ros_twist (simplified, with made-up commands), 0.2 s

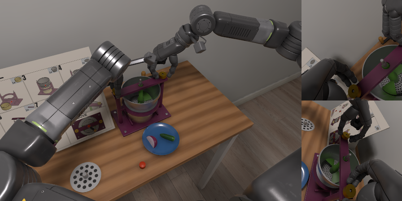R 532 -16 186, -1 -1 -100, 47 88 -1, 29, tips 15 24 124, 23 68 125, 6 69 125, -10 40 66, -21 39 59. L 536 162 187, 0 0 -100, -98 17 0, 29, tips 15 -25 124, 24 -69 126, 6 -69 125, -10 -40 66, -21 -40 59. Base. Camera 73 301 666, 57 -34 -75, -48 -87 2

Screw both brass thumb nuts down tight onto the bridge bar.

right_twist: {linear: {x: 0.001, y: 0.000, z: 0.001}, angular: {x: 0.00, y: -0.02, z: 1.79}}
right_gripper: {position: 0.029}
right_thumb: {thumb_x: 0.000, thumb_y: 0.000, thumb_z: 0.000}
right_index: {index_x: 0.000, index_y: 0.007, index_z: 0.005}
right_middle: {middle_x: 0.000, middle_y: 0.000, middle_z: 0.000}
right_ring: {ring_x: 0.000, ring_y: 0.000, ring_z: 0.000}
right_little: {little_x: 0.000, little_y: 0.000, little_z: 0.000}
left_twist: {linear: {x: 0.003, y: -0.002, z: 0.001}, angular: {x: -0.01, y: 0.00, z: 1.76}}
left_gripper: {position: 0.028}
left_thumb: {thumb_x: 0.000, thumb_y: 0.000, thumb_z: 0.000}
left_index: {index_x: 0.000, index_y: 0.000, index_z: 0.000}
left_middle: {middle_x: 0.000, middle_y: 0.000, middle_z: 0.000}
left_ring: {ring_x: 0.000, ring_y: 0.000, ring_z: 0.000}
left_little: {little_x: 0.000, little_y: 0.005, little_z: 0.002}
cmd_vel: {linear: {x: 0.000, y: 0.000}, angular: {z: 0.00}}
